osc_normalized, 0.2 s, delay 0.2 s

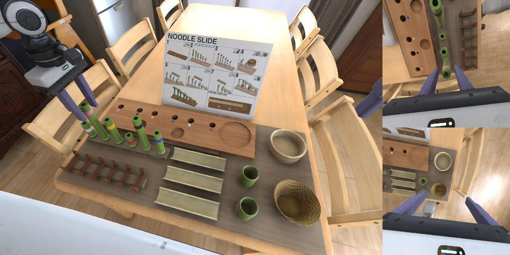R 409 -285 1074, 0 0 -100, 0 -100 0, 128. L 422 421 896, 0 0 -100, -100 1 0, 50. Base. Head 14 52. Camera 143 18 1279, 60 15 -79, 24 -97 0

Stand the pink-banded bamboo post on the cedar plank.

[0.000, 0.000, 0.000, 0.000, 0.000, 0.000, -1.00, 0.000, 0.000, -0.003, 0.000, 0.000, 0.000, 0.22, 0.000, 0.000, 0.000, 0.000, 0.000]
